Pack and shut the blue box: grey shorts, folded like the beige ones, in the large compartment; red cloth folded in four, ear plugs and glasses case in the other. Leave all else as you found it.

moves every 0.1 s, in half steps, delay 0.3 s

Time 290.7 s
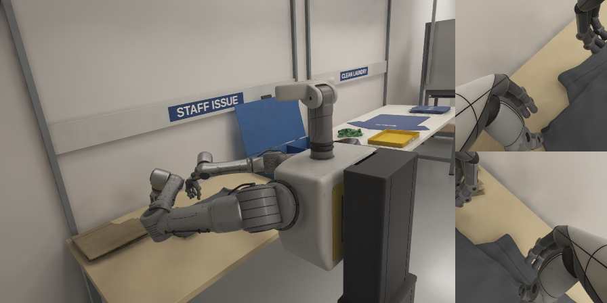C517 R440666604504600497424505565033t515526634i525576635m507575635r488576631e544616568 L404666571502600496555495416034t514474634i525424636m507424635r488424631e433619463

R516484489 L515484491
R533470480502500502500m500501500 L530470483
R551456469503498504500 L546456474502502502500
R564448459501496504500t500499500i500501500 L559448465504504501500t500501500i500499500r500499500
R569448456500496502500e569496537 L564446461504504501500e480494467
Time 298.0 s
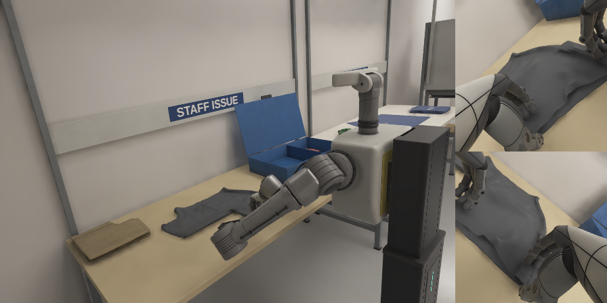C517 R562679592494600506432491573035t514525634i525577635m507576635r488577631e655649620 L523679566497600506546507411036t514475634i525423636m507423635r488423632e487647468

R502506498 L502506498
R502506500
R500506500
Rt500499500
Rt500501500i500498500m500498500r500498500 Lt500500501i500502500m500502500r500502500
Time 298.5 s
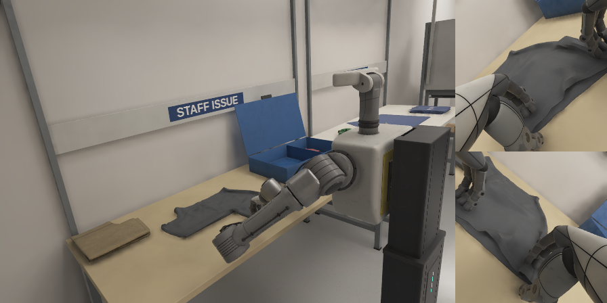C517 R562683592491599509432487572035t514526634i525577635m507576635r488577631e657651618 L523683566497600506545507411035t515474634i525423636m507423635r488423632e488649467

R500506500t500503500m500499500r500495500 L500504500t500498500m500501500r500505500
Rt501510498i499495499m500497499r500494500 L500504502t501491498i500506499m500503499r500506500
Rt501517496i499491498m500496498 Lt500499500i500501500m500501500r501500500
R498504502t501516497m500496499r500497500 Li500501500m500502500r500499500
Rt501517495i499490497m500494499r500498500 Lt499502501m500500501r500501500
R500498500t500511497m500495499r500497500 L500502500t500493499i500505499m500502499r500505500
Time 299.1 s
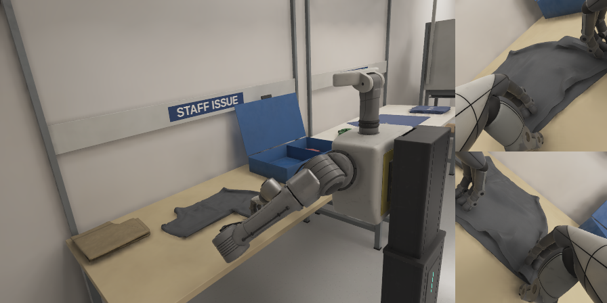C517 R562683592492599509432488572031t515527634i525574635m507575635r488573631e657651618 L523683566497600506545506411032t515473634i525426635m507425635r488427632e488649467

Rt499506498i500495499m500496499r500496500 Lt501486497i499509498m500504499r500505500
Rt498499501i500499501m500498500r500496500 Lt502477493i499513496m500507498r500504500
R500500500t498496502i500500501m500499501r500497500 L500500500t501483494i499510497m500506498r500503500
Rt498494502i500501501r500497500 Lt500492498i500505499m500505499r500503500
Rt498495502i500502501 Lt498498500r500503500
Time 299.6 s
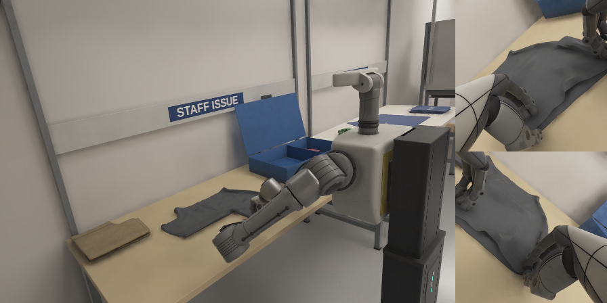C517 R562684593491599509432488572002t518547629i524563632m507568633r489569631e657652618 L523683567497600506545506411024t516468633i525430635m507427635r489430632e488649468

R500498500t498495502i501502501r501500500 L500500500t499498500i500503500m500502500r500503500
Rt499493503i501504502m500501501r500503500 L498500500t499497499i499505499m500503500r500503500
R500500502t499497501i501502501r500501500 Lt499497499r500503500
Rt500506499i500497500m500498500r500498500 L500498502t499498500i500503499
R500502500t501510497i499494498m500496499r500496500 Lt499501501i500502500m500500501r500502500
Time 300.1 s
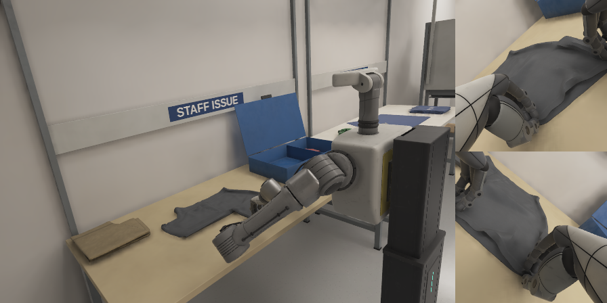C517 R562684593491599509432487572009t517540632i524564634m507567634r489564631e657652618 L523684567497600506545507411000t518453630i524439633m507434633r489435632e488649467

Rt501511497i499494498m500496499 L500500500t499500501m500500501r500502500
R500500500t500511496i499493498m500495499r500497500 Lt499496499i499504499m500502500
Rt500511496i499493498m499496499 L500500500t500493498i499505499m500503500r500502500
R500500502t501516493i499489496m499494498 Lt500488495i499508497m500504498
Rt501517493i499488496r500499500 L500500502t501486494i499510497m500504499r500502500
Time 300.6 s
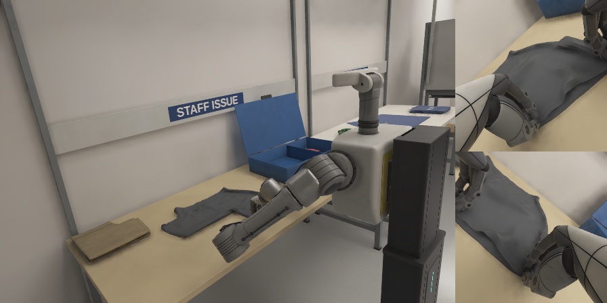C517 R561684593491599509432487572001t518546631i524562634m507565634r489563631e657651618 L523684568497600506545507411000t518454631i524441633m507437634r489439632e488649468

R498500502t501518492i498488495m500495498r500499500 Lt501485493i499511496m500505498
Rt501518492i498488495m500494498r500498500 L500500502t500486494
Rt501518492i498487495 L500500500t500486494r500502500
Rt501518492 Lt500488495m499503499
Rt501518492r500499500 Lt500487494
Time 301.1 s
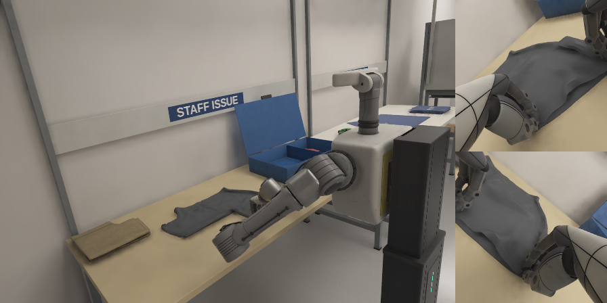C517 R561684594491599509432487572000t518548631i525561634m506562634r489560631e657651618 L523684568497600506545507411000t519450630i524442634m507441633r489441632e488649468

Rt501519491m500494497r500499500 L500500500t501485493i497513495m500504499
R500500500t501519491i497486495e497492505 Lt501485493r500501500
Rt501519491 Lt501485493m500503499
R500502500t501519491 Lt501484493i497515494r500501500
Rt502520491m500493498r500499500 Lt501484493m499503499
Rt502520491 Lt501484493r500501500
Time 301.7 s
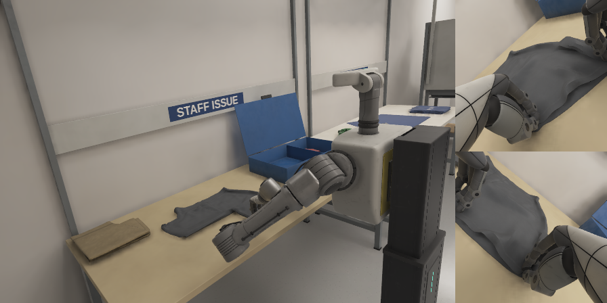C517 R561684594491599509432487572000t518548632i525561634m506561634r489558632e656651619 L522684568497600506545507411000t519449630i525441635m507443633r489443632e488649468

R500500500t502520491 L500500500t501484492m500503499
R498494502498498498500t502521490i497486494r500499500 L498496502500498500500t501484492i498516493m500503499r500502500
R497488505t502521490m499493497 L497488505t501484492
R495478507497496496500t502521490i498485494 L497478507498496500500t501484492e491486520
R493470509497494496500t502521490 L495470509498494498500t501484492
R492466512495494497500t502521490 L494466511498494498500t501484492
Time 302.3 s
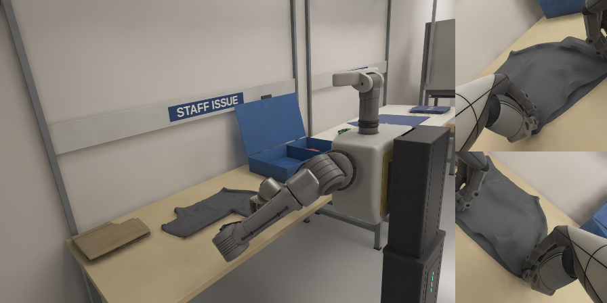C517 R561683595492599508431488572000t518548632i524561635m507560635r489557632e656650619 L522683569497600506546507412000t519448630i526441635m506446632r489446632e488648468

R494466511495494497500t502521490 L494466511498494498500t501484492
R494466511497494496500t502521490 L494466511498494500500t501484492
R492468510497494496500t502521490 L495468509498494500500t501484492
R493474507495496497500t502521490 L495474507t501485492
R497480505497496496500t502521490r500499500 L495480505498496500500t501485492r500498500
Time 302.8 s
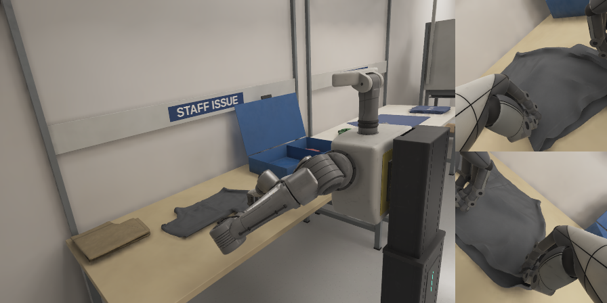C517 R559676597495600505428493569000t518548632i526560635m506560635r489556631e654644623 L520675571498600504551505414000t519447630i527441635m506446632r489446632e486645474

R500490502t502521490 Lt501485492
R500494500500500500500t502521490 L500494500500500500500t501485492
Rt502521490 L502498500t500488495i496514495
Rt502521490 Lt501497498i497509497m501499501
R502500500t502521490 Lt499505501i498504499m501496502
